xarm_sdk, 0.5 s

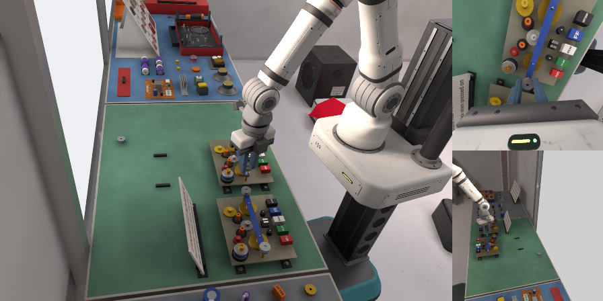R 459 25 84, -1 0 -100, -98 -21 1, 23. Base. Camera 852 659 730, -35 -69 -63, -92 37 10
arm.set_servo_cartesian([459.4, 24.9, 84.4, 179.5, -0.1, -78.1])
arm.set_gripper_position(179)
base.move(0.0, 0.0, 0.0)

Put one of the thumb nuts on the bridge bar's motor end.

arm.set_servo_cartesian([459.0, 24.1, 76.5, 179.5, -0.1, -78.1])
arm.set_gripper_position(0)
